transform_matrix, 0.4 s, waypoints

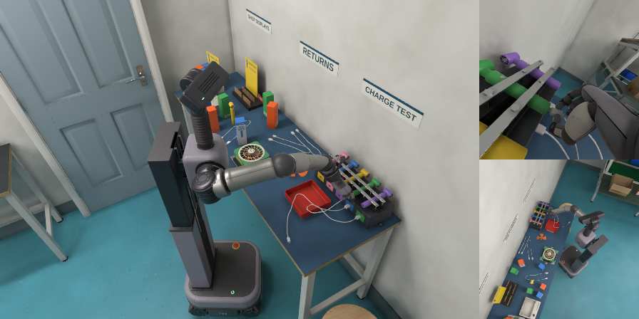R 637 -6 113, 36 11 -93, 42 -90 6, 2, tips 11 29 90, 15 49 93, 5 38 53, -8 36 47. Base. Camera 303 -959 1260, -10 72 -69, 99 5 -9
matrix: 0.831 0.425 0.358 0.637 0.414 -0.904 0.111 -0.006 0.371 0.056 -0.927 0.113; gripper: 0.002; thumb: 0.011 0.029 0.090; index: 0.015 0.049 0.093; middle: 0.005 0.038 0.053; ring: -0.008 0.036 0.047
base: 0.000 0.000 0.000

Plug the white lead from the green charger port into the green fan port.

matrix: 0.856 0.377 0.353 0.636 0.363 -0.926 0.108 -0.005 0.368 0.036 -0.929 0.112; gripper: 0.000; thumb: 0.018 0.047 0.080; index: 0.020 0.028 0.077; middle: 0.005 0.038 0.052; ring: -0.008 0.035 0.047
